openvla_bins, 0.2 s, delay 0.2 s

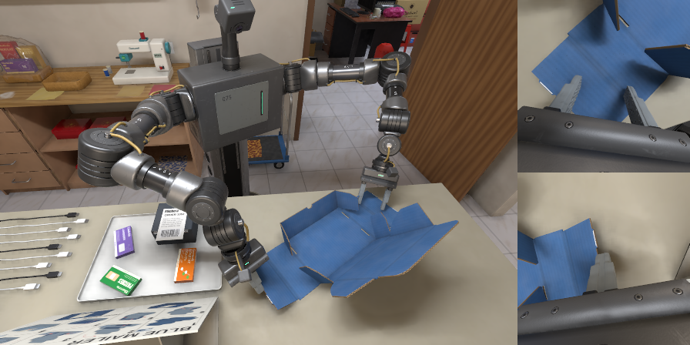R -1 297 653, 37 83 41, -81 51 -29, 0. L 396 108 889, -18 96 23, -93 -24 27, 66. Base. Camera 1544, -1 -73 -68

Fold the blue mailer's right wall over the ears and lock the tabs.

139 116 128 121 122 136 0 128 128 128 128 128 128 153 128 128 128
